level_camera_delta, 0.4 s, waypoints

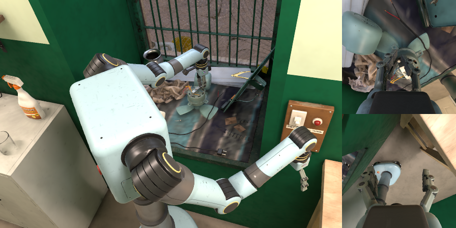R 325 1094 637, 0 100 0, 43 0 -90, 104. L 30 1207 1305, 1 100 0, 28 0 -96, 10. Camera 1342, -9 73 67, 99 12 0

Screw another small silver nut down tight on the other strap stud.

R500500500 L500500495501552500506
